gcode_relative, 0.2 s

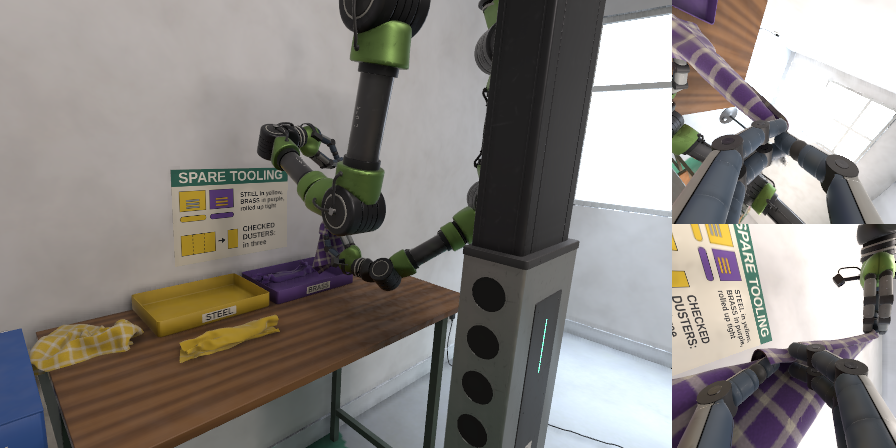R 478 -15 1069, 76 10 64, -63 -9 77, 8, tips 0 -13 145, 12 13 147, -12 12 146. L 462 -26 1287, -8 -88 -46, 31 -46 83, 0, tips 0 -1 141, 12 -6 147, -12 0 145. Base. Camera -430 777 1344, 73 -66 -21, -66 -75 4

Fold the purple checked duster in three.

T1 G91 G1 X0.0 Y0.0 Z0.0 A0.0 B0.0 C0.0 S8.1
